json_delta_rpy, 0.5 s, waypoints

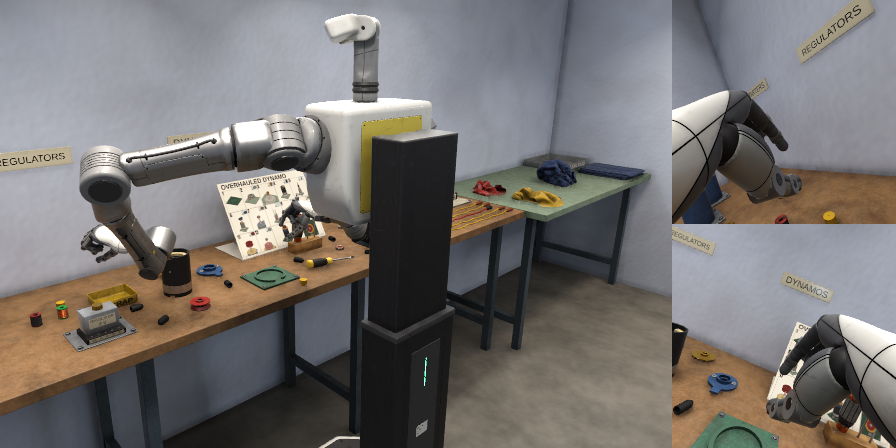R 438 -40 992, 56 30 -77, 81 -1 59, 20, tips 14 25 134, 17 76 136, 7 47 80, -11 43 71. L 637 503 992, 68 32 -66, -42 -57 -71, 20, tips 14 -25 135, 16 -76 136, 7 -47 80, -11 -43 71. Base. Camera -889 978 1538, 70 -65 -30, -68 -73 1

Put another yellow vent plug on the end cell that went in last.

{"right": {"position": {"x": 0.6, "y": 0.3, "z": -0.2}, "thumb": {"thumb_x": 0.3, "thumb_y": 0.0, "thumb_z": 0.1}, "index": {"index_x": 0.0, "index_y": -1.0, "index_z": -0.4}, "middle": {"middle_x": 0.0, "middle_y": 0.1, "middle_z": 0.2}, "ring": {"ring_x": 0.0, "ring_y": -0.1, "ring_z": -0.7}}, "left": {"position": {"x": 0.6, "y": 0.4, "z": -0.5}, "thumb": {"thumb_x": -0.2, "thumb_y": 0.8, "thumb_z": -0.8}, "index": {"index_x": -0.5, "index_y": -0.2, "index_z": -0.1}, "middle": {"middle_x": -0.1, "middle_y": 0.0, "middle_z": 0.7}, "ring": {"ring_x": 0.0, "ring_y": -0.3, "ring_z": 0.4}}, "base": {"forward": 5.3, "left": 3.3, "turn_left": -0.3}}
